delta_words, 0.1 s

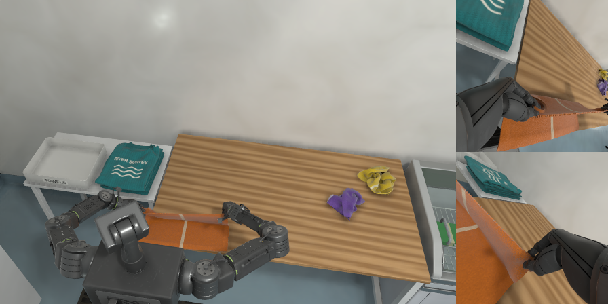R 34 1511 1039, -12 99 10, -24 -12 96, 0, tips 13 32 105, 19 43 106, 2 37 105, -10 38 102, -23 73 92. L -360 1524 1070, 91 22 -34, -10 -68 -73, 0, tips 10 -36 104, 18 -40 105, 4 -43 106, -11 -38 102, -24 -40 92. Base. Camera 1651, 2 72 69, 100 -3 0

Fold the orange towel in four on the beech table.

R right 1 down 11 near 21 tipaway 6 tipleft 1t504533482i496480491m502493496r500500500l500500500 L left 3 down 11 near 20 tipnear 6 cw 1 tipleft 1t507469481i497518491m500510494r500499500l500499500 B500500500
